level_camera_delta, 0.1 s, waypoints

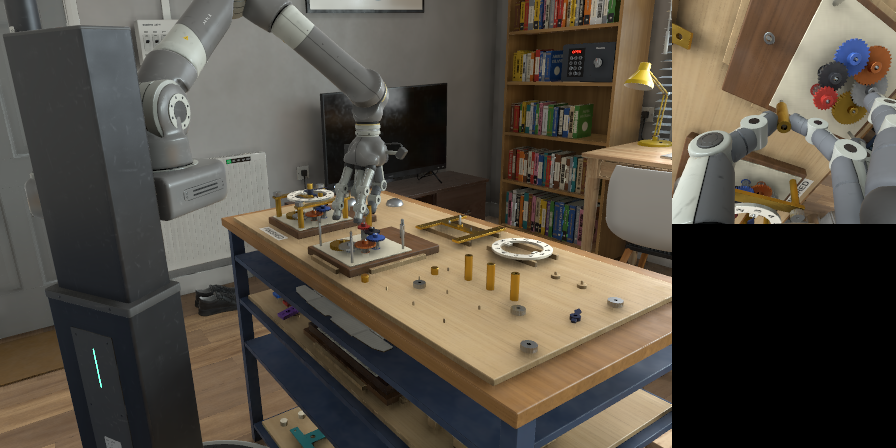R 63 353 1270, -3 100 -5, -57 -6 -82, 9, tips 0 -18 175, 30 95 176, 0 14 178, -30 94 176. Base. Camera 461, -1 30 95, 100 5 0

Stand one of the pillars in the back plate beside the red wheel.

R501512500501500501491t500513495m500480491r500500500 B500500500
